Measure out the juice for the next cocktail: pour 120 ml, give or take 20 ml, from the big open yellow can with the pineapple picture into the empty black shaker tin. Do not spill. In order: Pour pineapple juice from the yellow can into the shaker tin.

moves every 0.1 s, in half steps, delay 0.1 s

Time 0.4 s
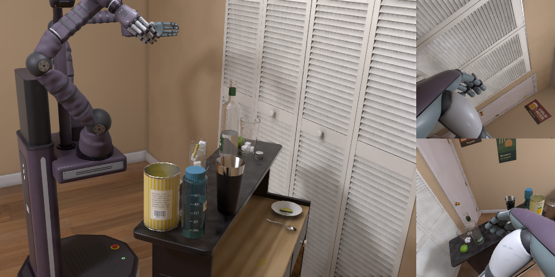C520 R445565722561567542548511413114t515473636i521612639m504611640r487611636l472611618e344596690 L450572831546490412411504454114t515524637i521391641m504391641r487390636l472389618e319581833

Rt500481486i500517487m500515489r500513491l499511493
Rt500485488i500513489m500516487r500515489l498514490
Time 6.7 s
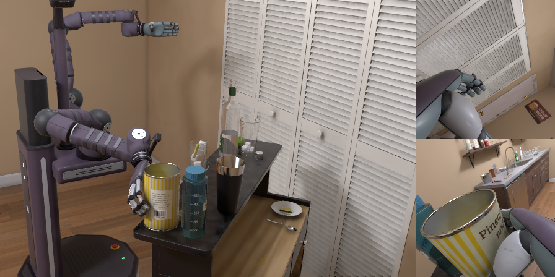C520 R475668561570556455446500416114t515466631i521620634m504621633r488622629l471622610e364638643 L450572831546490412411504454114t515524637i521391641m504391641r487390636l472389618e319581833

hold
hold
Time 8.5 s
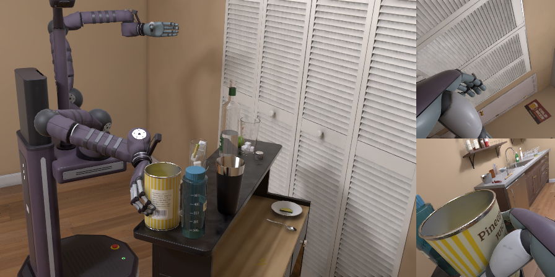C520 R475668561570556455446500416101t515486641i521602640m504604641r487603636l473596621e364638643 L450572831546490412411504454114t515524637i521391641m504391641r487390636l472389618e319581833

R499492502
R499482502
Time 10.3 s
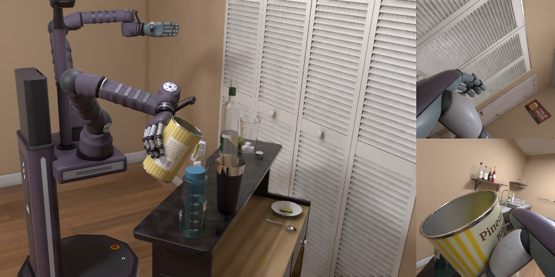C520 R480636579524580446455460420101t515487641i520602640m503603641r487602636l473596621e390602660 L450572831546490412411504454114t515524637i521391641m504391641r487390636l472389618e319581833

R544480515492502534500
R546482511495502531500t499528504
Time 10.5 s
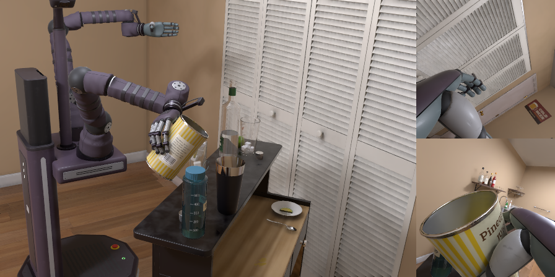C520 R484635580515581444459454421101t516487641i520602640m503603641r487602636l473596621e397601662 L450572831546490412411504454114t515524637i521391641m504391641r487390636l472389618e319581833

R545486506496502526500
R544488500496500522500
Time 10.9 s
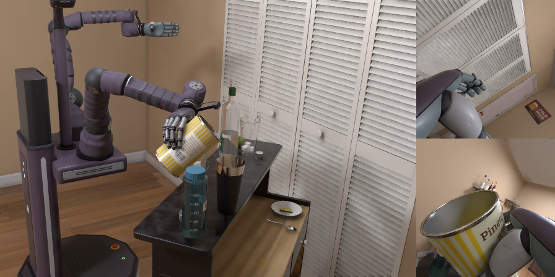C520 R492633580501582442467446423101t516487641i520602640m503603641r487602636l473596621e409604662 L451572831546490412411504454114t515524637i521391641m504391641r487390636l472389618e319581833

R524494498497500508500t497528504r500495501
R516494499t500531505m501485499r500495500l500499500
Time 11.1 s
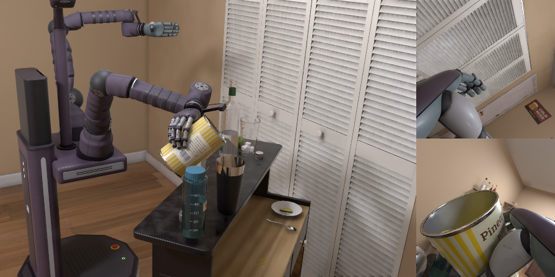C520 R495634580498581441469444423101t516487641i520602640m504603641r487602636l473596621e413606661 L451572831546490412411504454114t515524637i521391641m504391641r487390636l472389618e319581833

R507492500
hold
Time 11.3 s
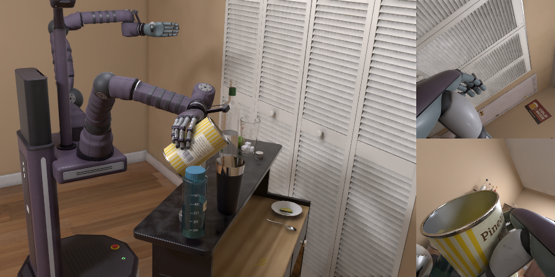C520 R496633579498581441469443424102t516485640i520602641m504603641r487601636l473595621e414607661 L451572831546490412411504454114t515524637i521391641m504391641r487390636l472389618e319581833

hold
hold
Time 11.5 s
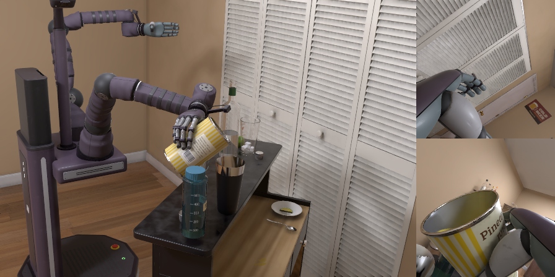C520 R496633579498581441469443424103t517484640i520602640m504603641r487601636l473595621e414607661 L451572831546490412411504454114t515524637i521391641m504391641r487390636l472389618e319581833

hold
hold
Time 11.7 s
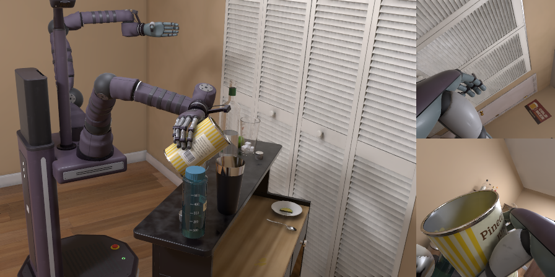C520 R496633579498581441469443424103t517484640i520602640m504603641r487601636l473595621e414607661 L451572831546490412411504454114t515524637i521391641m504391641r487390636l472389618e319581833

hold
R496492502500500503500
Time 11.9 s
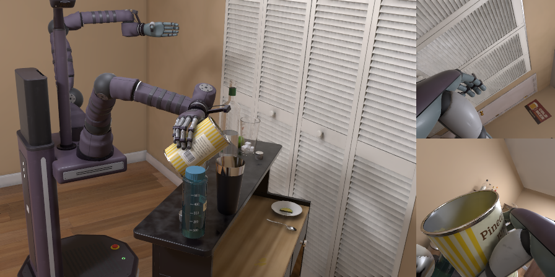C520 R496633579498581441469443424103t517484640i520602640m504603641r487601636l473595621e414607661 L451572831546490412411504454114t515524637i521391641m504391641r487390636l472389618e319581833

hold
hold
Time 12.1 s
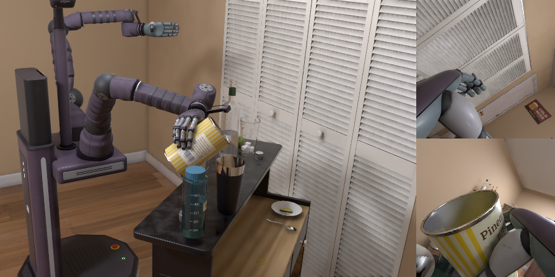C520 R496633579497581441470443424104t517484640i520602640m504603641r487601636l473595621e414607661 L451572831546490412411504454114t515524637i521391641m504391641r487390636l472389618e319581833

hold
hold
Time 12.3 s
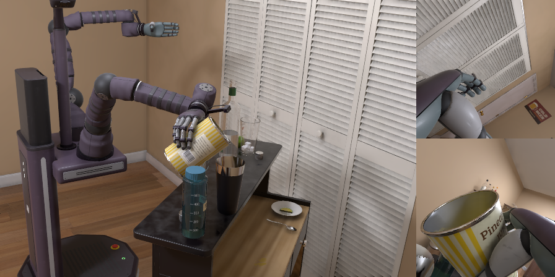C520 R496633579497581441470443424104t517484640i520602640m504603641r487601636l473595621e414607661 L451572831546490412411504454114t515524637i521391641m504391641r487390636l472389618e319581833

hold
hold
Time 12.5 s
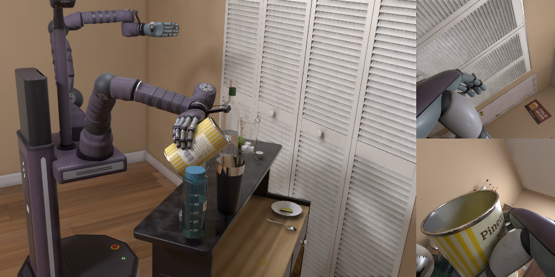C520 R496633579497581441470443424104t517484640i520602640m504603641r487601636l473595621e414607661 L451572831546490412411504454114t515524637i521391641m504391641r487390636l472389618e319581833

hold
hold
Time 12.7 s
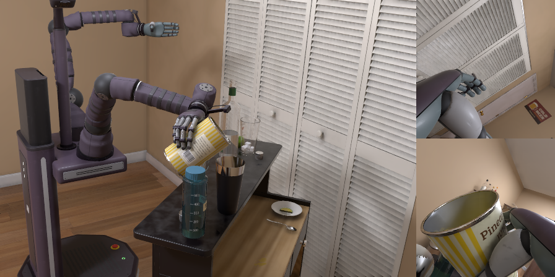C520 R496633579497581441470443424104t517484640i520602640m504603641r487601636l473595621e414607661 L451572831546490412411504454114t515524637i521391641m504391641r487390636l472389618e319581833

hold
hold
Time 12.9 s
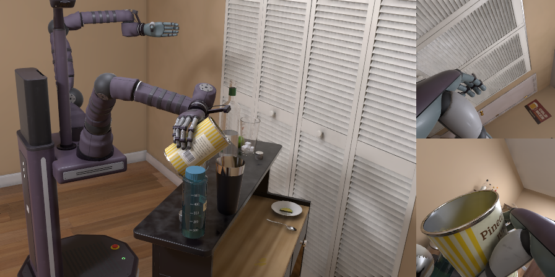C520 R496633579497581441470443424104t517484640i520602640m504603641r487601636l473595621e414607661 L451572831546490412411504454114t515524637i521391641m504391641r487390636l472389618e319581833

hold
hold
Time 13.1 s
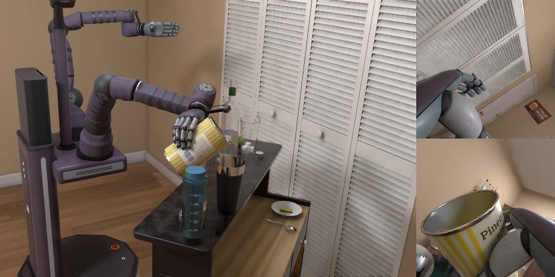C520 R496633579497581441470443424104t517484640i520602640m504603641r487601636l473595621e414607661 L451572831546490412411504454114t515524637i521391641m504391641r487390636l472389618e319581833

hold
hold
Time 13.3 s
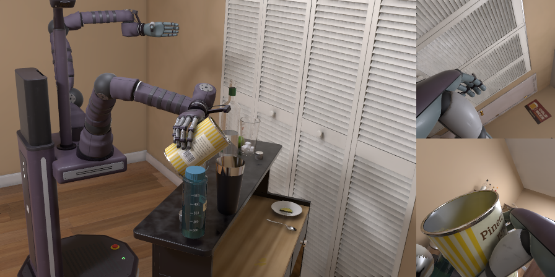C520 R496633579497581441470443424104t517484640i520602640m504603641r487601636l473595621e414607661 L451572831546490412411504454114t515524637i521391641m504391641r487390636l472389618e319581833

R496496502498500506500
R496500499496498512500
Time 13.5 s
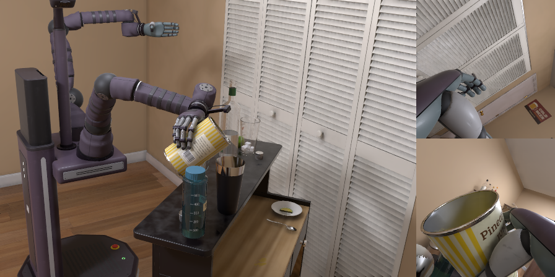C520 R496633579497581441470443424104t517484640i520602640m504603641r487601636l473595621e414607661 L451572831546490412411504454114t515524637i521391641m504391641r487390636l472389618e319581833

R496506495494498518500
R499510494495498521500
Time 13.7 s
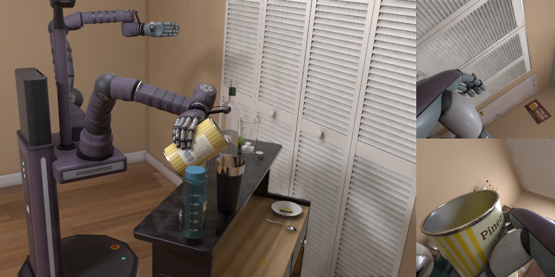C520 R496634579494580440473441424104t517484640i520602640m504603641r487601636l473595621e415607661 L451572831546490412411504454114t515524637i521391641m504391641r487390636l472389618e319581833

R500506497494500525500
R500498500496500526500
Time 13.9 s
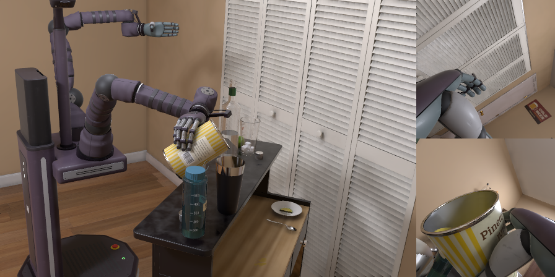C520 R496636578489578439477438425104t517484640i520602640m504603641r487601636l473595621e417609660 L451572831546490412411504454114t515524637i521391641m504391641r487390636l472389618e319581833

R498490503495500524500
R498488503497500518500
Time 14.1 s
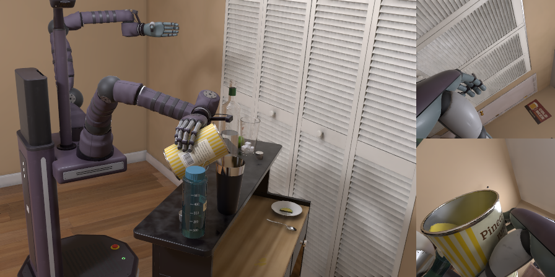C520 R496636577482576438482435426104t517484640i521602641m504603641r487601636l473595621e418610660 L451572831546490412411504454114t515524637i521391641m504391641r487390636l472389618e319581833

hold
R498492503499500504500
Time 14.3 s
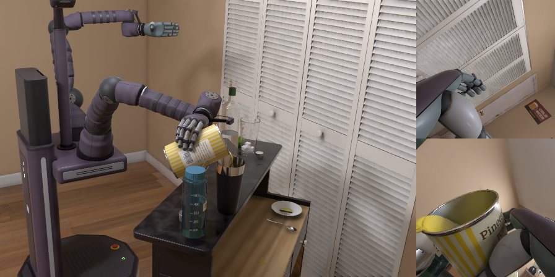C520 R495635577478575437486434426104t517484640i521602641m504603641r487601636l473595621e419610660 L451572831546490412411504454114t515524637i521391641m504391641r487390636l472389618e319581833

R498492503
R499492502499500502500
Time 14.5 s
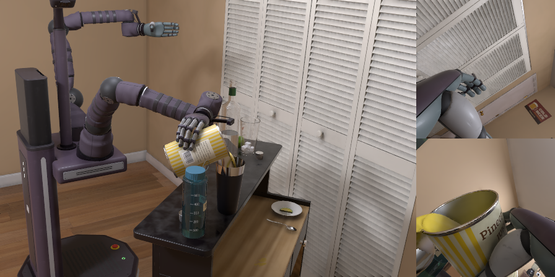C520 R495635577477574437486434427104t517484640i521602641m504603641r487601636l473595621e419610660 L451572831546490412411504454114t515524637i521391641m504391641r487390636l472389618e319581833

R499492502499500502500
hold
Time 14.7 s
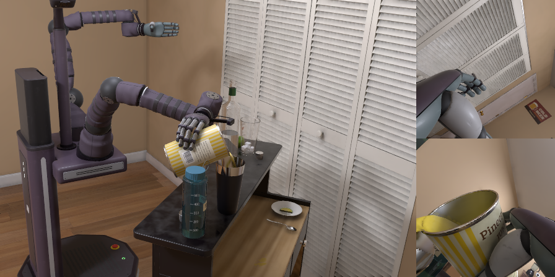C520 R495635577477574437487433427104t517484640i521602641m504603641r487601636l473595621e420610660 L451572831546490412411504454114t515524637i521391641m504391641r487390636l472389618e319581833

R498492503500500503500
hold
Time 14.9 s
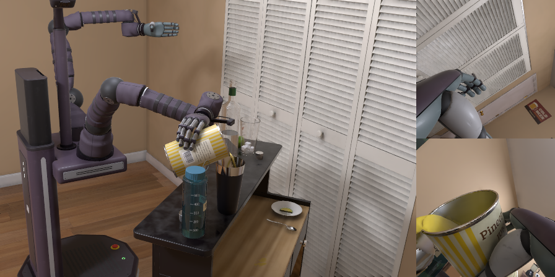C520 R495635577477574437487433427104t517484640i521602641m504603641r487601636l473595621e420610660 L451572831546490412411504454114t515524637i521391641m504391641r487390636l472389618e319581833

R498492503498500503500
hold
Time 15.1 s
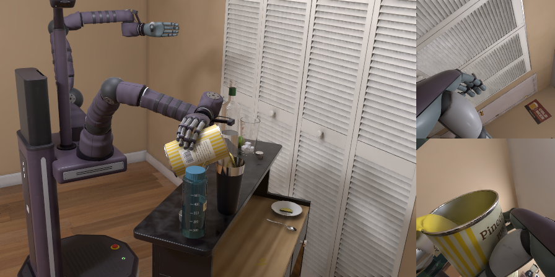C520 R495635577476574437488433427104t517484640i521602641m504603641r487601636l473595621e420610660 L451572831546490412411504454114t515524637i521391641m504391641r487390636l472389618e319581833

R498492503499500502500
hold
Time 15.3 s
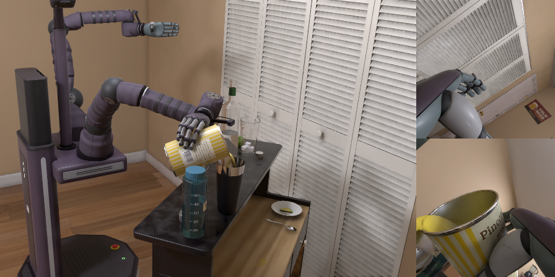C520 R495635577475573436488432427104t517484640i521602641m504603641r487601636l473595621e420610660 L451572831546490412411504454114t515524637i521391641m504391641r487390636l472389618e319581833

R498496503502500494500
R496500502502500487500
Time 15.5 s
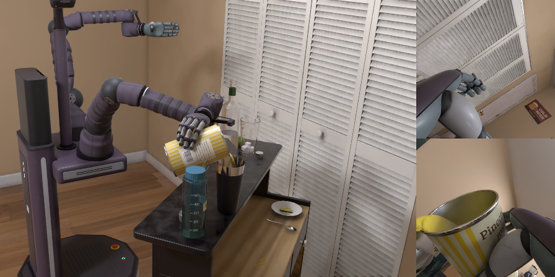C520 R495635577475573436488433427104t517484640i521602641m504603641r487601636l473595621e420610660 L451572831546490412411504454114t515524637i521391641m504391641r487390636l472389618e319581833

R493498502503500480500
R493494502502500477500
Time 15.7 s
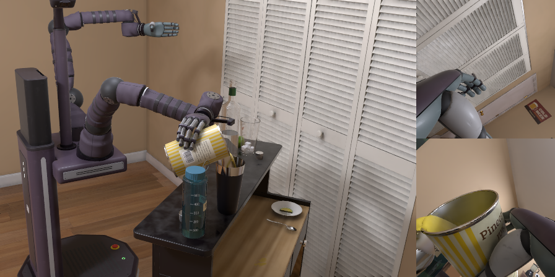C520 R496635577479575437485434426104t517484640i521602641m504603641r487601636l473595621e419610660 L451572831546490412411504454114t515524637i521391641m504391641r487390636l472389618e319581833

R495490504504500478500
R496488502503500480500
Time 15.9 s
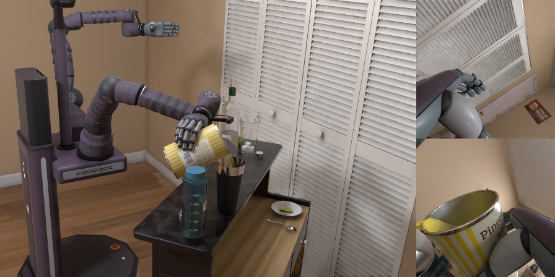C520 R495635577484577438480436426104t517484640i521602640m504603641r487601636l473595621e417609660 L451572831546490412411504454114t515524637i521391641m504391641r487390636l472389618e319581833

R498488503504500481500
R493492502504500481500
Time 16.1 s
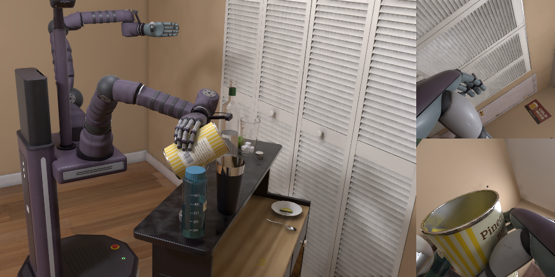C520 R496635577489578439476438425103t517484640i521602640m504603641r487601636l473595621e416608660 L451572831546490412411504454114t515524637i521391641m504391641r487390636l472389618e319581833

R477492508503500482500
R456494513501500481500
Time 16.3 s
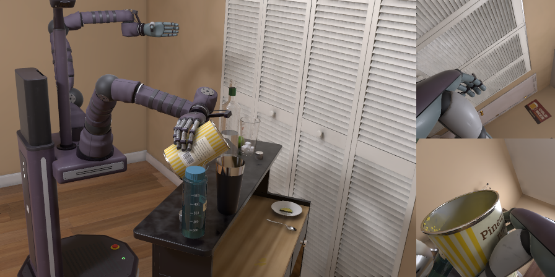C520 R496635578494580440473441424103t517484640i521602640m504603641r487601636l473595621e413607660 L451572831546490412411504454114t515524637i521391641m504391641r487390636l472389618e319581833

R436494513502500477500
R427496509504498471500e410458518
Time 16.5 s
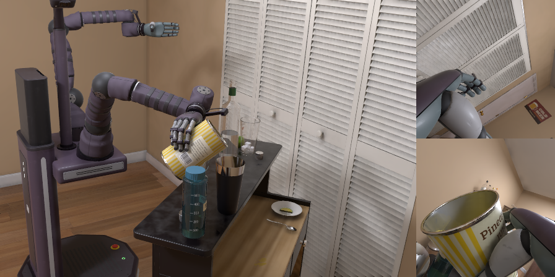C520 R492635578499580440469443424103t517484640i521602640m504603641r487601636l473595621e407602662 L451572831546490411411504454114t515524637i521391641m504391641r487390636l472389618e319581833

R428500500508498466500e407472509
R436504493507498463500e410490498
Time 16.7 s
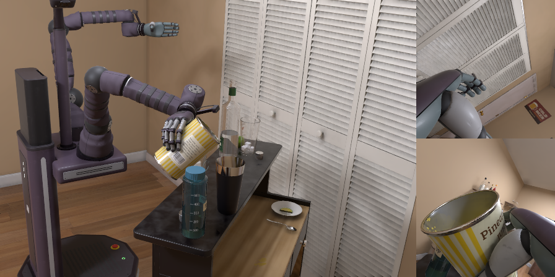C520 R486635579507580441464447423103t517484640i520602640m504603641r487601636l473595621e398599663 L450572831546490411411504454114t515524637i521391641m504391641r487390636l472389618e319581833

R445508487507498463500
R452510485506498465500
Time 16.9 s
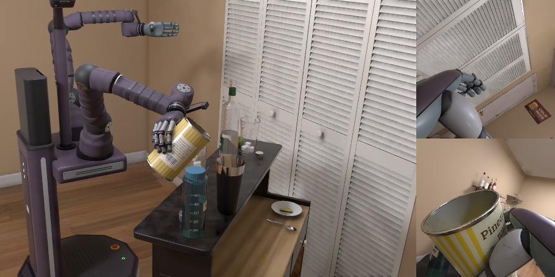C520 R481636578517580443459453422103t517484640i520602640m504603641r487601636l473595621e391600663 L450572831546490412411504454114t515524637i521391641m504391641r487390636l472389618e319581833

R460512481507498463500
R464516479507498463500
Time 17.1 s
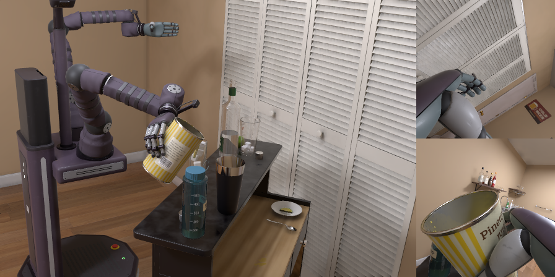C520 R478638577527579445455460420103t517484640i520602640m504603641r487601636l473595621e384602661 L450572831546490412411504454114t515524637i521391641m504391641r487390636l472389618e319581833

R470522476507498463500
R474526474506498465500
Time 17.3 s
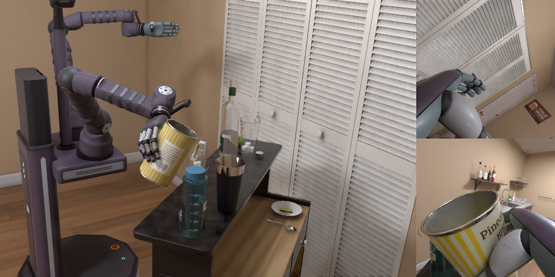C520 R475640574536577447451467419103t517484640i520602640m504603641r487601636l473595621e378605659 L450572831546490411411504454114t515524637i521391641m504391641r487390636l472389618e319581833

R478532472506496465500
R481538469507496463500
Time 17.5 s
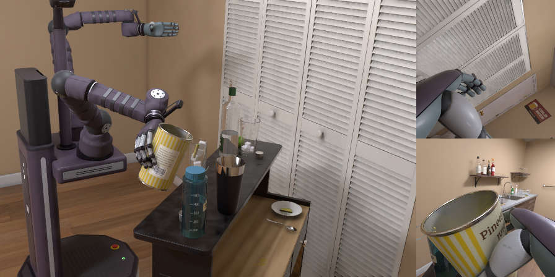C520 R474642572545573449448475418103t516484640i520602640m504603641r487602636l473595621e373609657 L450572831546490411411504454114t515524637i521391641m504391641r487390636l472389618e319581833

R486550465507496463500
R491562461507498463500
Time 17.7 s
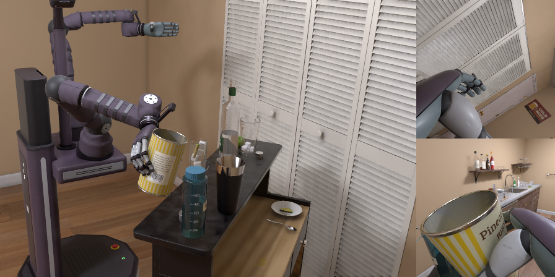C520 R473646569554569451447483417103t516484640i520602640m504603641r487602636l473595621e369614654 L450572831546490411411504454114t515524637i521391641m504391641r487390636l472389618e319581833

R498576462505498469500
R503582465504498478500
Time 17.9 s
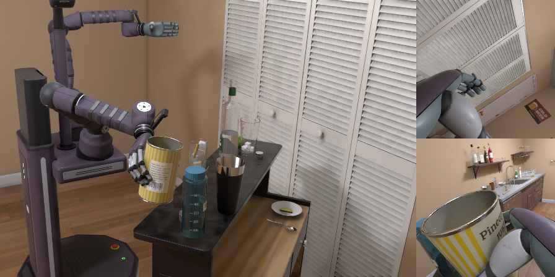C520 R472652565562563453446491417103t515484640i520602640m504603641r487602636l473595621e366621650 L450572831546490411411504454114t515524637i521391641m504391641r487390636l472389618e319581833

R505572476502498487500
R503554485
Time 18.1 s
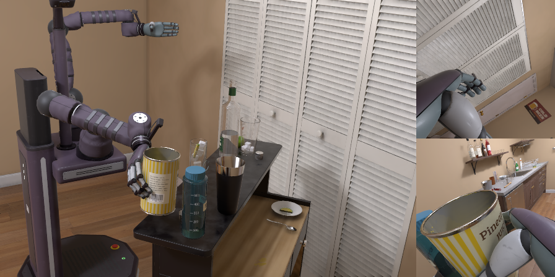C520 R473660562566560454446495416103t515484640i520602641m504603641r487602636l473595621e365626648 L450572831546490412411504454114t515524637i521391641m504391641r487390636l472389618e319581833

R502534494
R500520500
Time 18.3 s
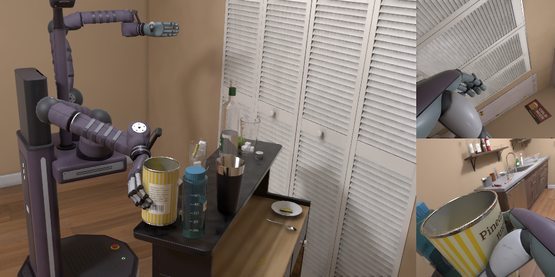C520 R474665560567559455446496416103t515484640i520602641m503603641r487602636l473595621e366629646 L450572831546490412411504454114t515524637i521391641m504391641r487390636l472389618e319581833

R499512502
R498504503
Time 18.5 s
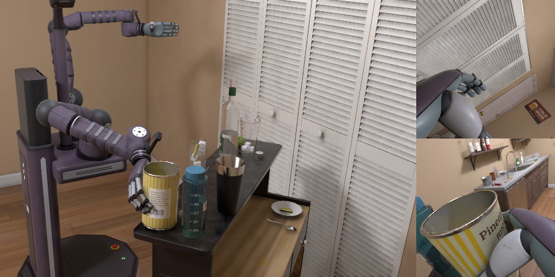C520 R474667560567559454446496416103t515484640i520602641m503603641r487602636l473595621e366630646 L450572831546490412411504454114t515524637i521391641m504391641r487390636l472389618e319581833

hold
hold
